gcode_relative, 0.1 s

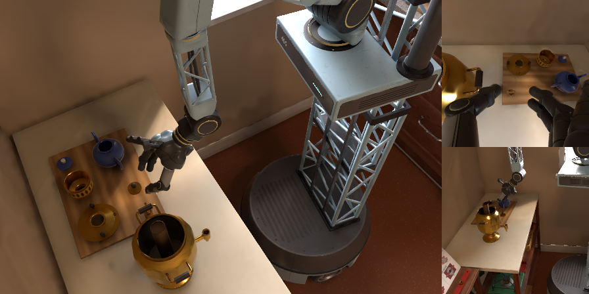R 656 80 1014, 66 -4 -75, 2 -100 7, 56, tips 0 -41 176, 30 126 156, 0 39 178, -30 39 178. Camera 646 802 2077, -17 -56 -81, -94 34 -4

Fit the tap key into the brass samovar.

G91 G1 X-0.4 Y-0.1 Z-22.0 A0.0 B0.0 C0.0 S56.3
